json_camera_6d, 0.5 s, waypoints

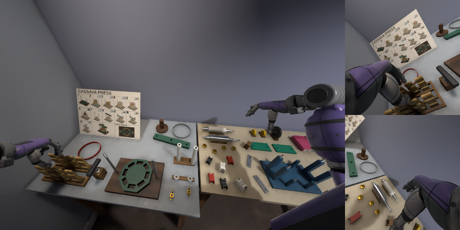R 394 33 527, 0 76 65, -29 -62 73, 96, tips 15 -12 123, 21 106 124, 4 106 125, -13 107 122. L -486 177 469, 1 76 65, 0 65 -76, 32, tips 15 -22 125, 24 -67 126, 6 -70 125, -10 -40 66. Base. Camera 606, 0 -76 -65
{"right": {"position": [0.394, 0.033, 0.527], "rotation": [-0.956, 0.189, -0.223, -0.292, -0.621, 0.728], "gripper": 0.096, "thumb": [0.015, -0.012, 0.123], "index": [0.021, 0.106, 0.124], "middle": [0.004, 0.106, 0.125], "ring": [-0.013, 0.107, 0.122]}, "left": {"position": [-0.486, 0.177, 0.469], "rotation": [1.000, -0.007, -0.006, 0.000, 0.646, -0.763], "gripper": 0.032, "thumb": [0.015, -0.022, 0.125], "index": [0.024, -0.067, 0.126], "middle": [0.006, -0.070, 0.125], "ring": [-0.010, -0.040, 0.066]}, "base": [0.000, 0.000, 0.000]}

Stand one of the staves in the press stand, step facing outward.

{"right": {"position": [0.393, 0.033, 0.527], "rotation": [-0.956, 0.189, -0.223, -0.292, -0.620, 0.728], "gripper": 0.096, "thumb": [0.015, -0.012, 0.123], "index": [0.021, 0.106, 0.124], "middle": [0.004, 0.106, 0.125], "ring": [-0.013, 0.107, 0.122]}, "left": {"position": [-0.586, 0.208, 0.489], "rotation": [0.993, 0.081, -0.091, -0.121, 0.645, -0.755], "gripper": 0.012, "thumb": [0.015, -0.033, 0.124], "index": [0.023, -0.061, 0.125], "middle": [0.006, -0.062, 0.125], "ring": [-0.010, -0.040, 0.066]}, "base": [0.000, 0.000, 0.000]}
